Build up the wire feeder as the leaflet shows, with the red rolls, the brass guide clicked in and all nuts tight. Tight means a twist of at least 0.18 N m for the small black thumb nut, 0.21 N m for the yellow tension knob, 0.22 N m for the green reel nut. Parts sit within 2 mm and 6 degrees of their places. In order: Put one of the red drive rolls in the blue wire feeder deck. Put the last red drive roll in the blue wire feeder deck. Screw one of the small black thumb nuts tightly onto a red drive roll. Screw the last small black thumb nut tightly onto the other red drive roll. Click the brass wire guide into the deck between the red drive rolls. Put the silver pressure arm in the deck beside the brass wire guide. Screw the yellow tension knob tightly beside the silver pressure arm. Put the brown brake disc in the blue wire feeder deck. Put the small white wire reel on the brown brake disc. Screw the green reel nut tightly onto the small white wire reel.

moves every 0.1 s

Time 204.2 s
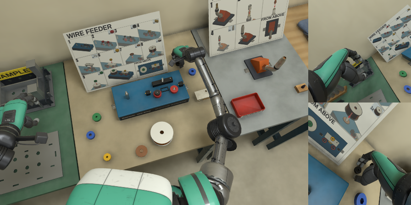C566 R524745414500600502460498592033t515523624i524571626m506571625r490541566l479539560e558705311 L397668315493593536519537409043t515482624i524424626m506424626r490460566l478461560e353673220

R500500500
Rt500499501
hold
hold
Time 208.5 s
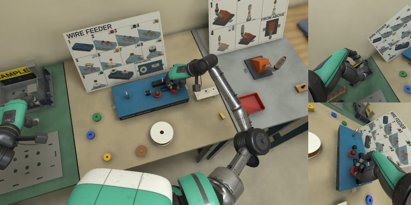C566 R517724369498600500404498527018t515531624i524564625m506564626r490542556l478542551e581703297 L397668315493593536519537409043t515482624i524424626m506424626r490460566l478461560e353673220

R500505499
R500505499
R500504500
R501504500
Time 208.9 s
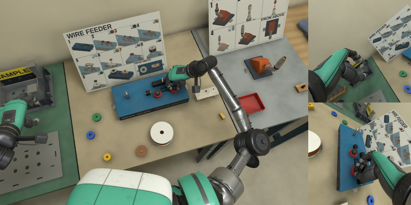C566 R517726368498600500404498527018t515531625i524564625m506564626r490543556l478542551e581704297 L397668315493593536519537409043t515482624i524424626m506424626r490460566l478461560e353673220

R501505500
R501505500
R501505500
R501500500
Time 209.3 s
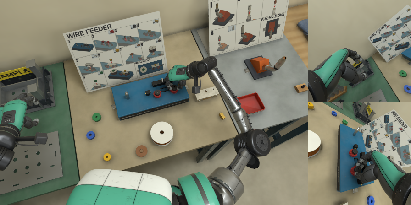C566 R517726368497600500404497527018t515531624i524564625m506564626r490543556l478542551e581704296 L397668315493593536519537409043t515482624i524424626m506424626r490460566l478461560e353673220

hold
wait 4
Rt501508498i499496499m500495498
R502502499t500501500i500499500m500499500
R506502491t500499500i500501500m500501500
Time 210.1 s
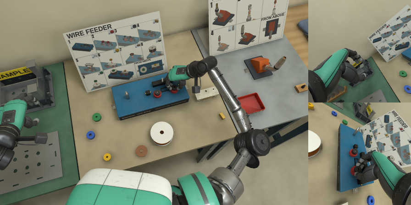C566 R517726368498600500404498527019t515531625i524565625m506565626r490543556l478542551e581704296 L397668315493593536519537409043t515482624i524424626m506424626r490460566l478461560e353673220

R511503486t500498500i500501500m500501500
R517503503t500497500i500502500m500499499
R519502524t500496500i500502500m501494498
R507501531t500496500i498500499m500491497
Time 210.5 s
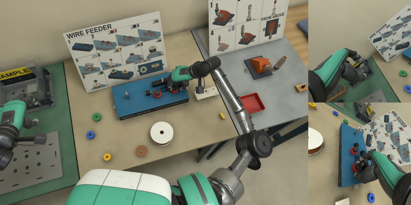C566 R521727370497600500404497526033t515528625i527580627m506572627r490543556l478542551e581704296 L396668314493593537519537409043t515482624i524424626m506424626r490460566l478461560e353673220

R489502522i496490498m500496498
R471501498i498492498m500500499
R464498477t498501499m500501500r500499501l500499501
R475499465t497503499i500498500
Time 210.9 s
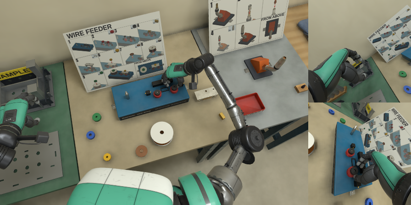C566 R515727372498600499404498527030t515523625i523569625m506568625r490543556l478542551e577706299 L398668315493593536519537409043t515482624i524424626m506424626r490460566l478461560e353673220

R493499464t505506500r500499502
R514499479t510515500l501500501
R532499502t504506499r500500503l500500502
R534500524r500500504l500499503e500494502
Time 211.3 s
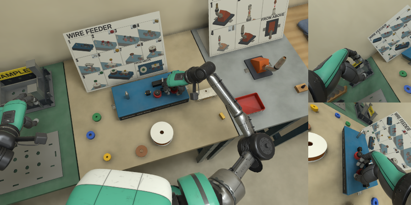C566 R515727362498600500404498527028t515526625i523568625m506569625r490542558l478541552e584704293 L397668315493593536519537409043t515482624i524424626m506424626r490460566l478461560e353673220

R524500536t500499500m500499500
R506501535500501499500m498488498r500500503l501500502
R488501524i497488499l501500502
R471500498i499491499m500498500r500500502
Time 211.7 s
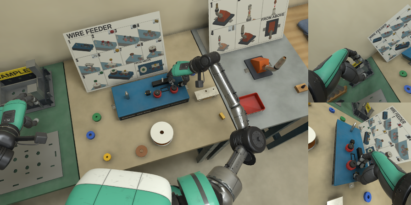C566 R520727375498600499404498527031t518522625i524569625m506567625r490542562l478540556e577704300 L397668315493593536519537409043t515482624i524424626m506424626r490460566l478461560e353673220

R465498476i500498500m500501500l500500502
R476499465t497504499i500501500r500499501
R493499464r500499501l500500501
R513499480t510515499
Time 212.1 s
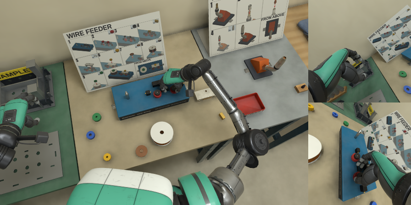C566 R511727365498600500404499527037t510516625i523568625m506568625r490541564l478540558e581705296 L398668315493593536519537409043t515482624i524424626m506424626r490460566l478461560e353673220

R531499502t504506499r500499501
R534500524t501501500r500500501l501499501
R524501536t499499501r500500501
R506502535m499488498r500500501
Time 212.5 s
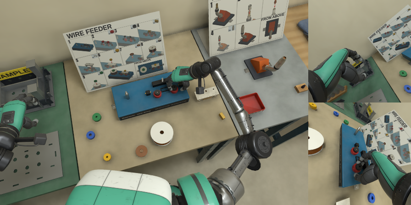C566 R521727370497600500403497526035t515526624i526579627m506574626r490540565l479539559e581705296 L396668314493593537519537409043t515482624i524424626m506424626r490460566l478461560e353673220

R489502523i497488498l500500501
R471500497i499492499m500499500
R464498476t497503499i500498500e504501497
R475499465
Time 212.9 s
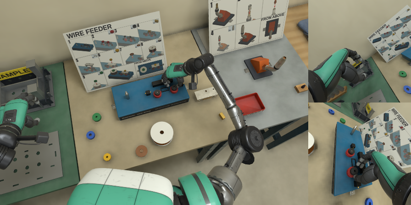C566 R513727371499600500404499528033t509519625i523567625m506567625r490540566l478539559e577705299 L398668315493593536519537409043t515482624i524424626m506424626r490460566l478461560e353673220

R493499465t506507499i500501500
R514499480t511515499
R532499501t504507499
R534500523t501501500
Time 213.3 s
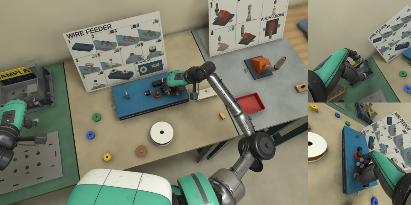C566 R517727363498600500404498527027t516527624i524568625m506569626r490540566l478539559e585704293 L397668315493593537519537409043t515482624i524424626m506424626r490460566l478461560e353673220

R524501536
R506502536t499498500m499488497
R488502524i497488499m500492498
R471500497i499492499m500499499
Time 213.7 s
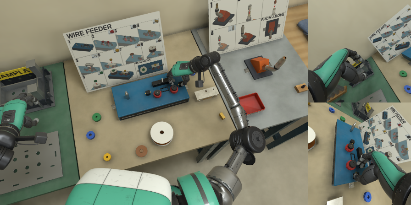C566 R520728375498600499404498527031t518522625i524569625m506568625r490540566l478539559e577705300 L397668315493593536519537409043t515482624i524424626m506424626r490460566l478461560e353673220

R465498476t497503500i500498500m500501500
R476499465t498506499i500498500m500499500
R493499465t506515498i499496499m500495499r500500497l501500498
R513500480t510528495i499492498m500491498
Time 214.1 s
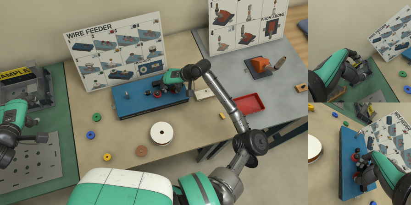C566 R511727364498600500404498527028t513523624i523566625m506566624r490540565l479539559e581706296 L397668315493593536519537409043t515482624i524424626m506424626r490460566l478461560e353673220

R531499502t502502500i500503500m500503501r500500501l500500501e515490488
R534500523r500500502l500500502
R526500537
R507502536m498490498
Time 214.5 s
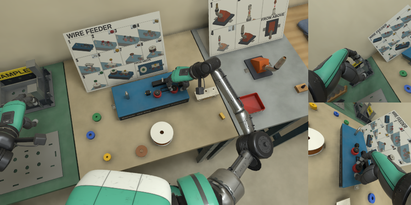C566 R521726369497600500403497526035t515527624i526579626m507575627r490540566l479539560e581704296 L396668314493593537519537409043t515482624i524424626m506424626r490460566l478461560e353673220

R489502524i497488499m499492498
R471500497i499491499m500498499
R464498476i500498500
R475499465t498504499
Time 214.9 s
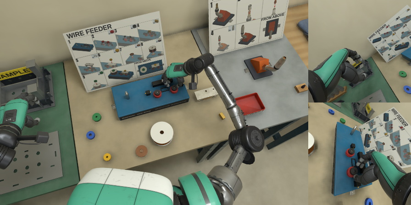C566 R515727372498600499404498527029t515523625i524567625m506567625r490540566l479539560e577706299 L398668315493593536519537409043t515482624i524424626m506424626r490460566l478461560e353673220

R493500465i500501500
R514500480t511516499i500501500
R532499502t503506500
R534500524t501501500
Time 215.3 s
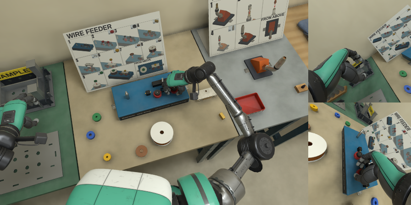C566 R517727363498600500404498527026t516527624i524568625m507569625r490540566l479539560e584704293 L397668315493593536519537409043t515482624i524424626m506424626r490460566l478461560e353673220

R524500536t499498500
R506501535t499498500m498489498
R489502523i497488498m499492498
R472501497i498491499m500499500e491501507
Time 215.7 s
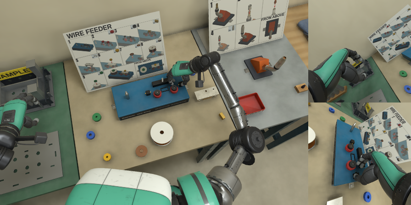C566 R520727375498600499404498527031t518522625i524569625m506568625r490540566l479539560e577705300 L397668315493593536519537409043t515482624i524424626m506424626r490460566l478461560e353673220

R465498476t497503500i500498500
R475499465t498504500i500501501
R492499465i500502500
R514499480t510516499i500501500
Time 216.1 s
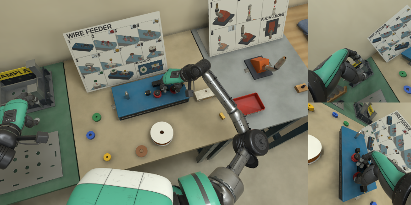C566 R511727363498600500404498527032t513521625i524568626m507568625r490540566l479539560e581705296 L397668315493593536519537409043t515482624i524424626m506424626r490460566l478461560e353673220

R532499502t503506499
R534500524t501501500
R524501536t500498500
R506502535m498489498
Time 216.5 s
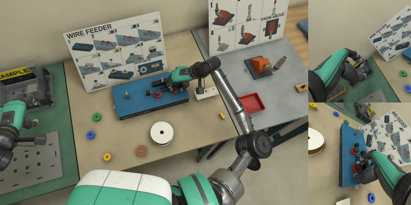C566 R521727369497600500403497526035t515526624i527579627m507574627r490540566l479539560e581705296 L396668314493593537519537409043t515482624i524424626m506424626r490460566l478461560e353673220

R489502523i497488498m499492498
R472500498i498491498m499498499
R465498476t497503500i500498500m499500500
R475499465i500501501m500502501e515500487
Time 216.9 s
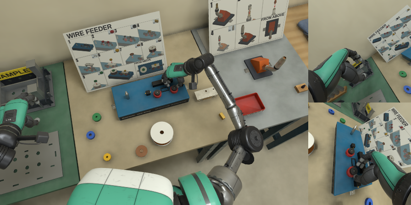C566 R513727371498600500404498528033t510519625i523567625m506567625r490540566l479539560e577706299 L398668315493593536519537409043t515482624i524424626m506424626r490460566l478461560e353673220

R492500465t505507500
R513500481t510515499i500501500
R528499503t503506499
R520499517t501501500
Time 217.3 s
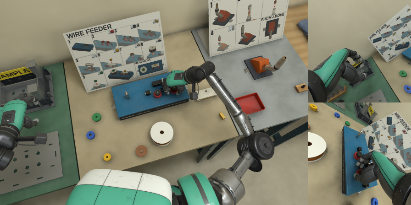C566 R516727363498600500404498527027t516527624i524568625m506568626r490540566l479539560e584704293 L397668315493593536519537409043t515482624i524424626m506424626r490460566l478461560e353673220

R503501520
R496501514t499499500m499495498
R496501504
R498499499m500499500
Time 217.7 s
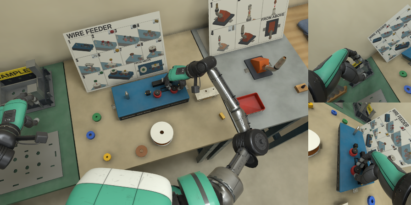C566 R517727369498600499404498527028t515526624i524568625m506568625r490540566l479539560e580705297 L397668315493593536519537409043t515482624i524424626m506424626r490460566l478461560e353673220

hold
hold
hold
R505500490
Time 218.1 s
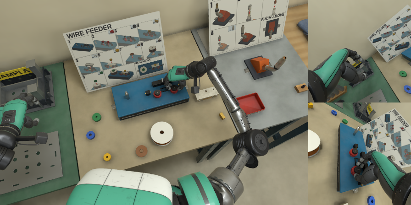C566 R517727369498600500404498527028t515526624i524568625m506568625r490540566l479539560e580705297 L397668315493593536519537409043t515482624i524424626m506424626r490460566l478461560e353673220

R511499484
R518499503
R519500526
R505501532m499488497
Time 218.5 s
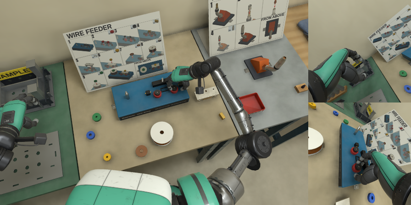C566 R520727368497600500404497526035t515526624i526575626m507577628r490540566l479539560e581705296 L397668314493593537519537409043t515482624i524424626m506424626r490460566l478461560e353673220

R488501523i497487498
R471501498i499491498m500499499
R465498476i500498500
R476499465i500501501m500502501e515500487
